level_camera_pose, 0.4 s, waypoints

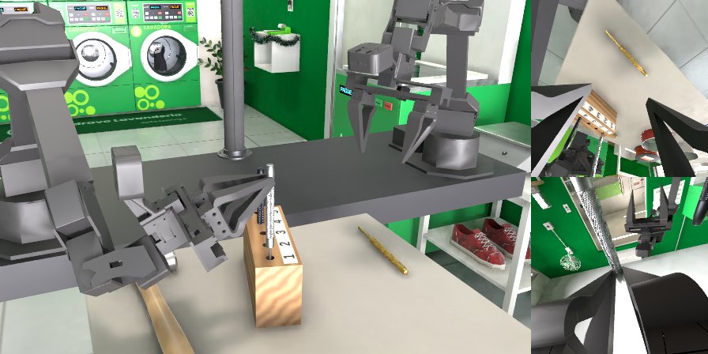R -4 211 530, 85 -41 33, -36 0 93, 9. L 172 230 704, -18 97 -18, 73 1 -68, 66. Camera 396, 0 36 93, 100 0 0
R499553382585459533464500593009 L543557426482597482573501432066

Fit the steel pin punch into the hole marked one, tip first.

R499556382585459533464500593005
